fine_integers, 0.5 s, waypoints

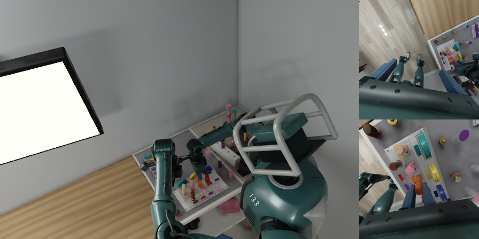R 376 -323 114, -1 0 -100, 47 -88 -1, 18. L 415 -38 385, 0 0 -100, 0 -100 0, 110. Base. Camera 156 614 1253, 22 -75 -62, -98 -18 -13
37616,-32290,11374,-30421,-7554,149,1801,41490,-3816,38534,31413,14,2,11000,0,0,0

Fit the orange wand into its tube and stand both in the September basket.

37626,-32267,9815,-30391,-7535,103,1444,41521,-3831,38453,31414,13,1,11000,42,-6,3
